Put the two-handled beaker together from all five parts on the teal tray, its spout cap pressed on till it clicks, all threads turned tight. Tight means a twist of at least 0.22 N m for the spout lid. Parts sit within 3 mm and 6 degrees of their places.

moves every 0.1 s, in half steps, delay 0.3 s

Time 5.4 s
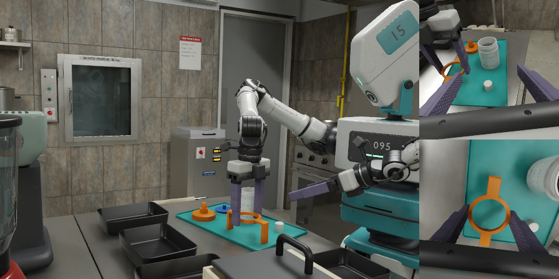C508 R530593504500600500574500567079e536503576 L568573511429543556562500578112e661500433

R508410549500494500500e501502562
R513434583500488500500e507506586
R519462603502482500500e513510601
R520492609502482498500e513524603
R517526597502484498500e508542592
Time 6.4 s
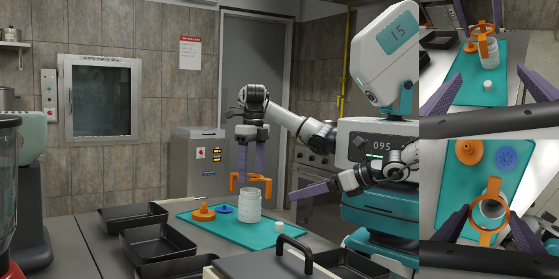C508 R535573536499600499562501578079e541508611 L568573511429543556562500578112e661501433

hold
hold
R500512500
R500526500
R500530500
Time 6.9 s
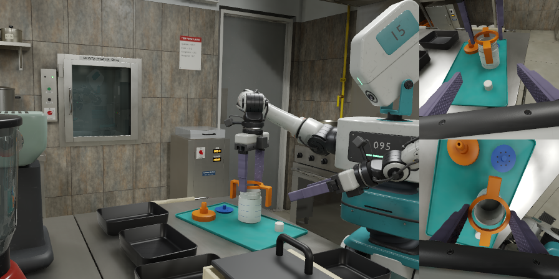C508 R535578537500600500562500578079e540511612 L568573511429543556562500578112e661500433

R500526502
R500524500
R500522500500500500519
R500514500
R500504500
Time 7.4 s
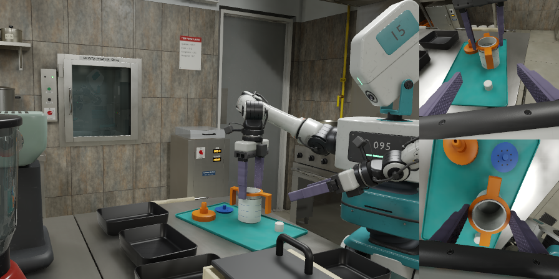C508 R535584538500600500562500578079e539513613 L568573511429543556562500578112e661500433

hold
hold
hold
hold
hold
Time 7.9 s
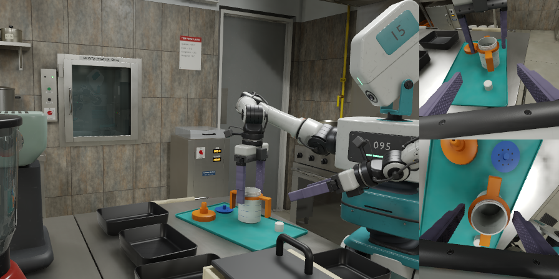C508 R535587537500600500562500578098e539514612 L568573511429543556562500578112e661500433

R500472500
R500442500
R496416504
R487408513500500502460e513484507
R465432541500500500460
R442466567500500500460
R429494583
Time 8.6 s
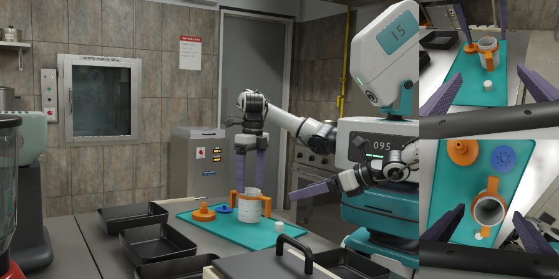C508 R535575538500600500562500578098e541510613 L568573511429543556562500578112e661500433

R431512580502500500460
R449550559504500500465
R471586533
R487600513502500502500
R496590504
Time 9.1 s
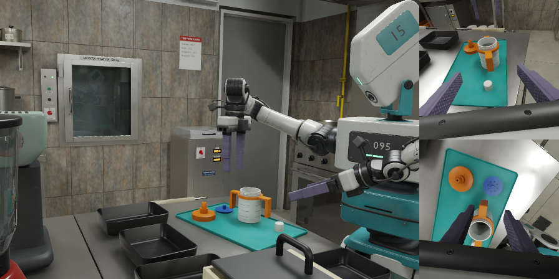C508 R520567554501600498562501578052e543520624 L568573511429543556562500578112e661501433

R500570500
R500550500
R500528500
hold
hold
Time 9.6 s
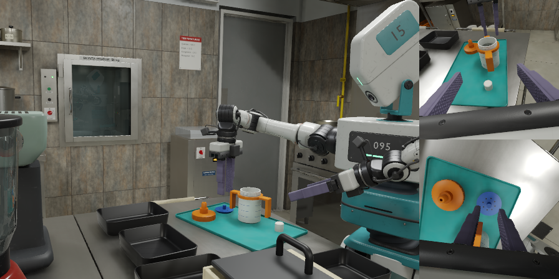C508 R516589559500600500562500578036e543532628 L568573511429543556562500578112e661500433

hold
R500518500
R500536500
R500538500
R498530500
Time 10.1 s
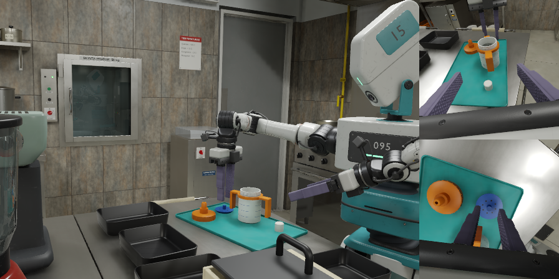C508 R516593559500600500562500578036e544533628 L568573511429543556562500578112e661500433

R500518500
hold
hold
R500500500500500500472
hold
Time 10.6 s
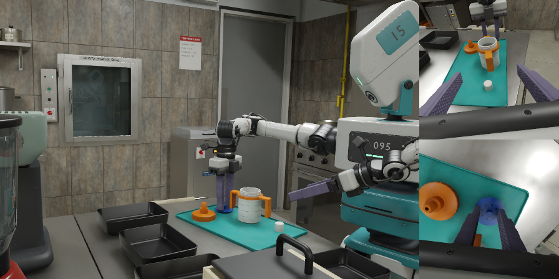C508 R516601559500600500562500578036e544535629 L568573511429543556562500578112e661500433

hold
hold
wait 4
R496470504
R491434511
R487406515
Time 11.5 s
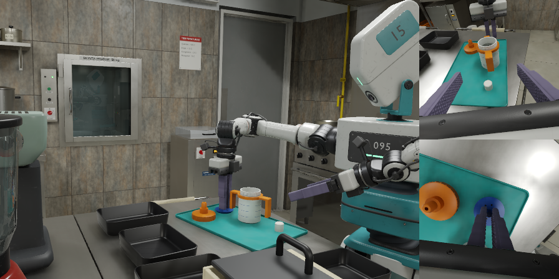C508 R516601559500600500562500578011e544535629 L568573511429543556562500578112e661500433

R489390513e497474492
R505388492
R529402467
R553436439
R571472419
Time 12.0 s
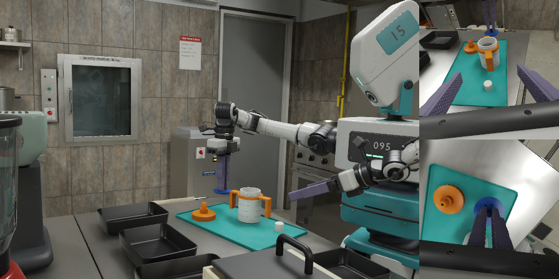C508 R514579561500600499562500578011e543529627 L568573511429543556562500578112e661501433

R575496415
R567510422e492450451
R545526446e489478467
R524538474
R509530491
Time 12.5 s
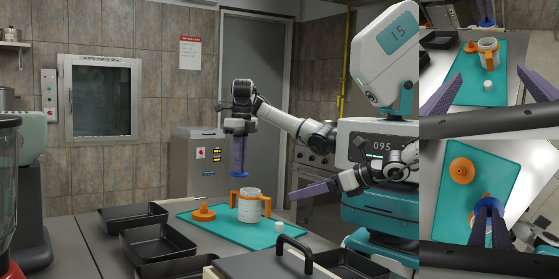C508 R531567543499600501562500578011e542510614 L568573511429543556562500578112e661500433

hold
hold
hold
R500504498
R500508498
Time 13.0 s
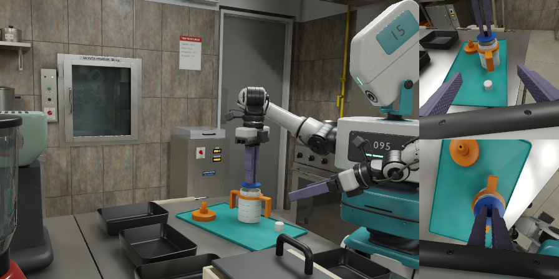C508 R535573538500600500562500578011e541510612 L568573511429543556562500578112e661500433

R500518498
R500526500500500500519
R500518500
hold
R500500500
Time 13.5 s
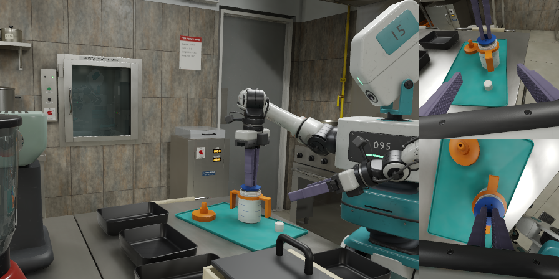C508 R535577537500600500562500578011e540511612 L568573511429543556562500578112e661500433

hold
hold
R486488501500492500540 L478514520
R468478503500482500540 L451530540
R436486508500466500540 L429542556
R408496508500450500528 L417548565
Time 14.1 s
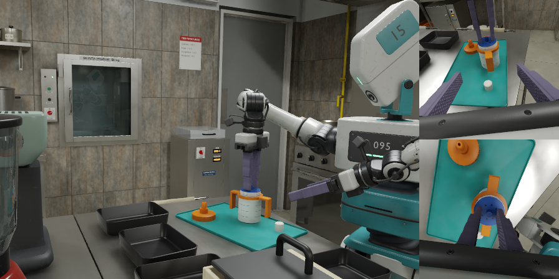C508 R535577537500600500561500579040e540511612 L567573512429542556562500579112e658500434

R398504509500442500500 L418548567
R402510509500438500500 L423544563
R415524509500444502500 L429540556e431540562
R428540506500454502500 L436538552e443542555
R448558505500474502500 L448532543
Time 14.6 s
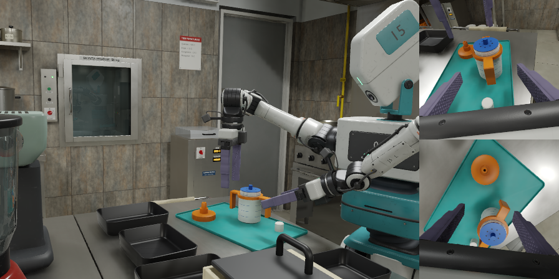C508 R517575539501600500530500595098e539512610 L549584526429543556562500578112e636506447

R468570501e488526495 L461522532
R484564501 L479512516e487524509
R496548500 Le498514496
R500524498
R502508500
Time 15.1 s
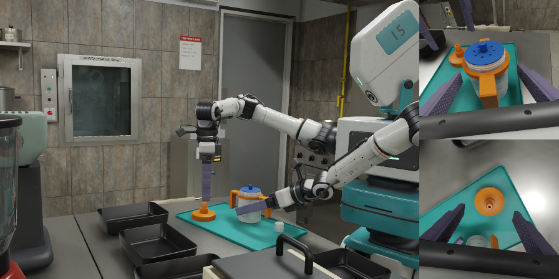C508 R499589540501600500497500600098e534518606 L533594540429543556562500578112e621519459

R500500500
hold
R500502500
R500518500
R500534500
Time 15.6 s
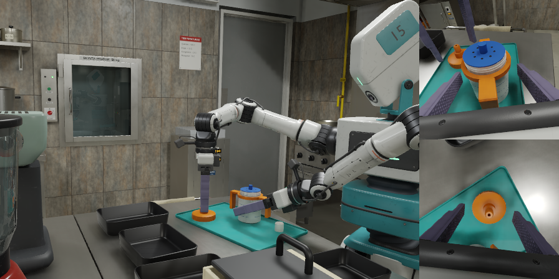C508 R499594540500600500497500600098e534519606 L532594540429543556562500578112e621519459

R500538500
R500532500
R500518500e500498498
R500506500e502494500
hold
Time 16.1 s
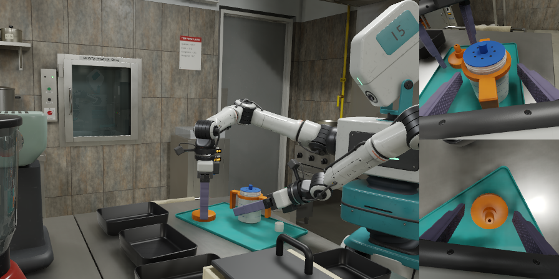C508 R499601540500600500498500600098e533521606 L532594540429543556562500578112e621519459

R500500500500498500472 L500500500500500500460
L500500500500500500460
L500500500500500500460
L500500500500500500462
hold
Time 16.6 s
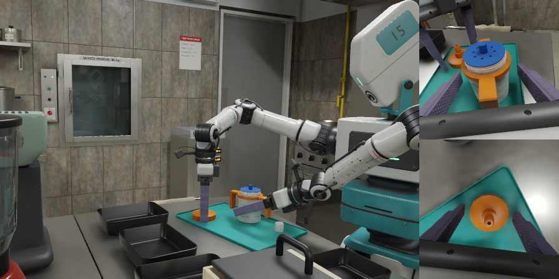C508 R499602540500600500497500600098e533520605 L532594540429543556562500578110e621519459

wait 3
L500500500500500500491
hold
hold
R500470500
R500436500
R500408500
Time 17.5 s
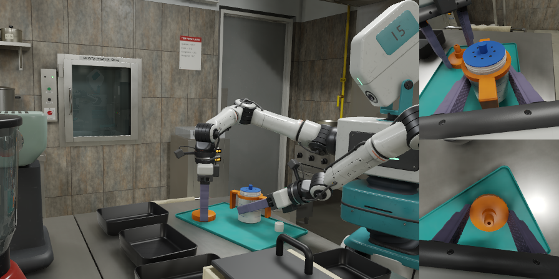C508 R499602540500600500497500600075e533520605 L532594540429543556562500578070e621519459

R504394500
R522392498500496500500
R538402497500488500500e512474505
R550430496502464500500e509486507
R556462495502442500500
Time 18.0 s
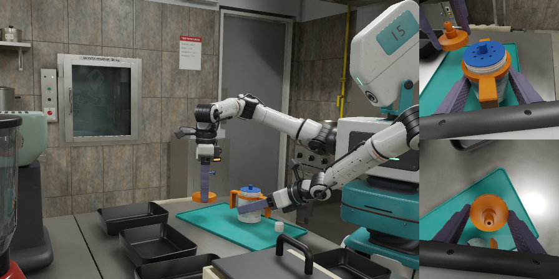C508 R499584540500600500497500600075e536515606 L532594540429543556562500578070e621519459

R566482494500432498500
R574490494500430498500
R580498493502430500500
R582500491500430500500
R568504494500438498500
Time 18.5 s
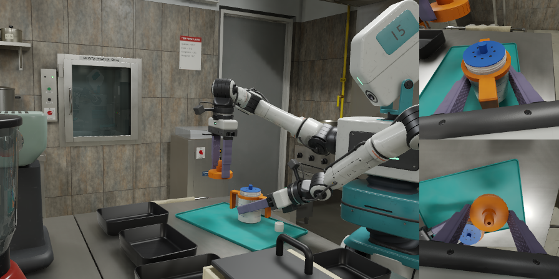C508 R513567539499600500459500591075e539511609 L532594540429543556562500578070e621519459

R550510496500448498500
R534526497500470498500e494516501
R522536498500490498500
R510526499
hold
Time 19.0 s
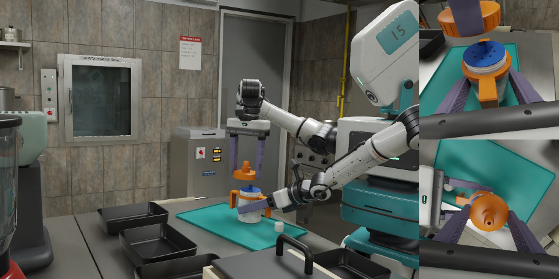C508 R532568538499600500414499550075e540511612 L532594540429543556562500578070e621519459

hold
hold
R500512500
R500526498
R500528498
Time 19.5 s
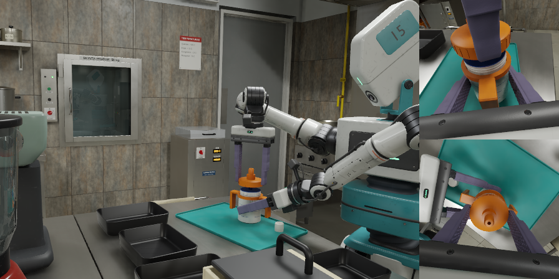C508 R535573537500600500411500547075e539514612 L532594540429543556562500578070e621519459

R500524500
R500514500
L500500500500502500500
hold
hold
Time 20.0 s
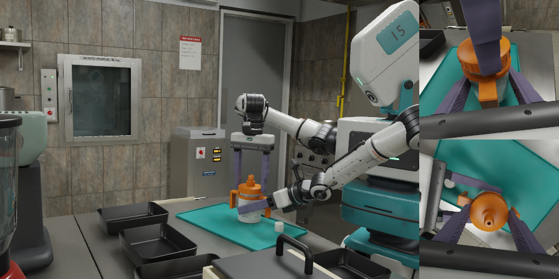C508 R535578537500600500412500547075e538515612 L532594540429543556562500579070e621519459

R500504500500546500504
R500504500500594500500
R500504500500610500500e502494500
R500506500500610500500
R500506500498610500500
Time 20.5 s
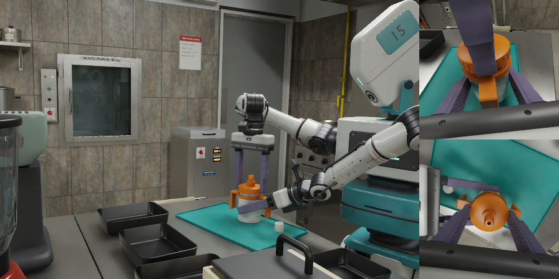C508 R535578537500600500425500566075e538515612 L532594540429543556562500578070e621519459

R500506500498612500500
R500506500500612500500
R500506498500612500500e504492498
R500506498498612500500
R500506500498612500500
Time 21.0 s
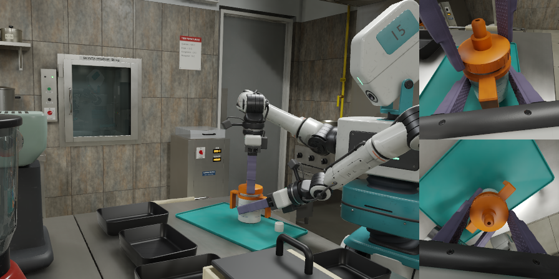C508 R535579537500600500530500595075e540511612 L532594540429543556562500578070e621519459

R500506500498610500500
R500506500498610500500e506488499
R500506498498612500500
R500506498498612500500
R500506498500612500500e510484497
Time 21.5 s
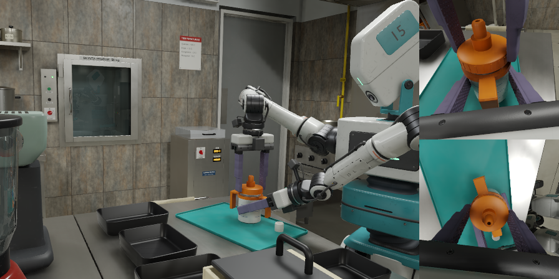C508 R535579537500600500597500522075e542507612 L532594540429543556562500578070e621519459

R500506500500612500500
R500506500500612500500
R500506500500612500500
R500506500500612500500e511476493
R500506500500610500500
